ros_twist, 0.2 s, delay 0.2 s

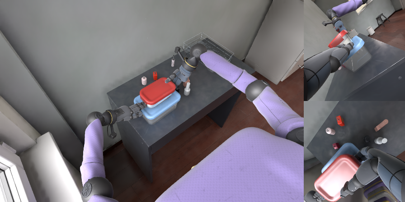R 635 -227 157, 1 92 -39, 14 -39 -91, 83, tips 17 -11 104, 26 91 107, 7 91 107. L 635 0 67, 2 -32 -95, -4 94 -33, 27, tips 51 -88 63, 26 -131 83, 7 -131 83. Camera 174 207 906, 47 -34 -81, -60 -80 -2

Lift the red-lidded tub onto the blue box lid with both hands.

right_twist: {linear: {x: 0.004, y: -0.032, z: 0.002}, angular: {x: -0.02, y: 0.04, z: -0.04}}
right_gripper: {position: 0.080}
right_thumb: {thumb_x: 0.000, thumb_y: 0.000, thumb_z: 0.000}
right_index: {index_x: 0.000, index_y: 0.007, index_z: -0.002}
right_middle: {middle_x: 0.000, middle_y: 0.006, middle_z: -0.001}
left_twist: {linear: {x: 0.002, y: 0.036, z: 0.001}, angular: {x: 0.00, y: 0.00, z: 0.00}}
left_gripper: {position: 0.028}
left_thumb: {thumb_x: 0.000, thumb_y: 0.000, thumb_z: 0.000}
left_index: {index_x: 0.000, index_y: 0.000, index_z: 0.000}
left_middle: {middle_x: 0.000, middle_y: 0.013, middle_z: 0.012}
